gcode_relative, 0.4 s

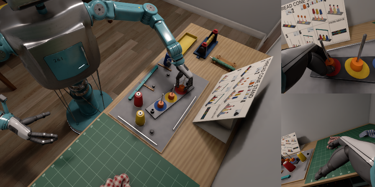R 448 -205 209, 10 86 -50, 99 -12 0, 96, tips 15 -12 123, 21 106 124, 4 106 125. L 557 472 47, 22 -37 -90, -84 -54 1, 25, tips 15 -28 124, 21 -68 125, 4 -69 125. Base. Camera 878 -73 860, -44 33 -84, 59 81 1

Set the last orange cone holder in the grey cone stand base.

T2 G91 G1 X0.5 Y0.7 Z-1.1 A0.0 B0.0 C0.0 S31.7
T2 M100 (thumb) -1.6 16.9 3.8
T2 M100 (index) 0.7 -13.1 2.7
T2 M100 (middle) -0.4 -9.0 2.1
